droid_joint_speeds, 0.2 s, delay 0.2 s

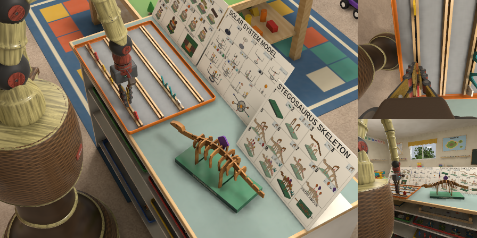R joints -45 15 41 112 0 12 -83, 313 279 49, 0 0 -100, 79 61 0, 4. Torso joints 246. Camera 743 -1068 1466, -11 67 -74, 99 16 -1

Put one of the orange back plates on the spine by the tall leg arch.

[0.01, -0.13, -0.07, 0.07, 0.01, 0.12, -0.02, 1.00, 0.000]
